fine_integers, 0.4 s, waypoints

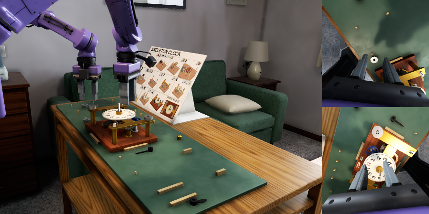R 486 -37 935, 0 0 -100, -78 -62 0, 40. L 421 178 897, 0 0 -100, 79 -61 0, 40. Base. Camera 109 -820 1179, 52 80 -30, 84 -54 3
48576,-3687,93464,-28278,13659,-25,4029,42144,17804,89666,-28201,-13844,25,3955,0,0,0

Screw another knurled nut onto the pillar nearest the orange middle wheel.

45537,3108,93670,-31386,1451,-28,4029,43930,26954,86371,-25542,-18246,58,3955,-6,0,-3
